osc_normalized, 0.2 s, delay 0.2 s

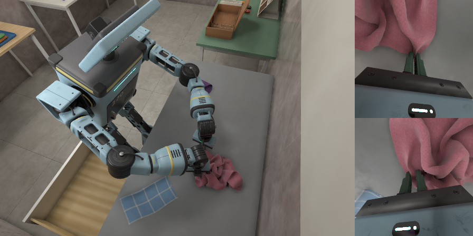R 609 -145 838, 2 0 -100, 90 44 2, 13. L 579 0 836, 0 1 -100, -100 3 0, 5. Base. Camera 705 -457 1792, -30 49 -82, 88 47 -4

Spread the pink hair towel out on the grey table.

[0.002, 0.007, 0.184, 0.000, 0.000, 0.000, 0.84, 0.005, 0.002, 0.185, 0.000, 0.000, 0.000, 0.92, 0.000, 0.000, 0.000]
